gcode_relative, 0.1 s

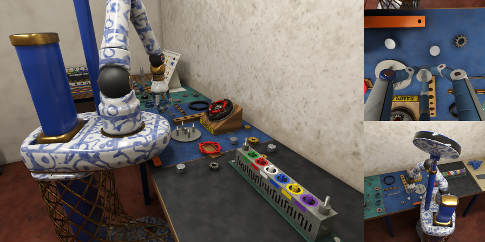R 171 331 113, 0 -1 -100, 19 98 -1, 26, tips 0 -21 144, 18 10 144, -18 11 144. Base. Camera 276 -717 509, 0 91 -41, 100 -2 -4

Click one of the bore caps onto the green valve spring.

G91 G1 X0.0 Y0.0 Z0.0 A0.0 B0.0 C0.0 S10.7
M100 (base) 9.3 -27.2 0.0
